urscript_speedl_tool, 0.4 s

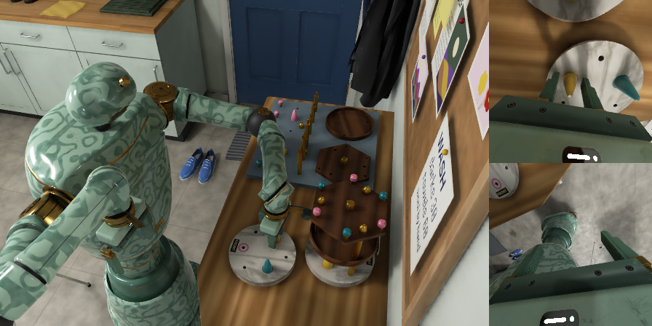R -291 771 502, 0 100 0, -41 0 -91, 110. L 41 978 658, 0 100 1, -43 1 -90, 42. Base. Camera 1016, -4 71 70, 100 5 0

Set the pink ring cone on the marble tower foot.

speedl(in_tool([0.000, 0.000, 0.000, 0.00, 0.00, 0.00]), a=5) # right
rq_move(0) # right
speedl(in_tool([-0.010, -0.003, -0.061, -0.01, 0.04, -0.02]), a=5) # left
rq_move(157) # left
set_base([0.000, 0.000, 0.000])
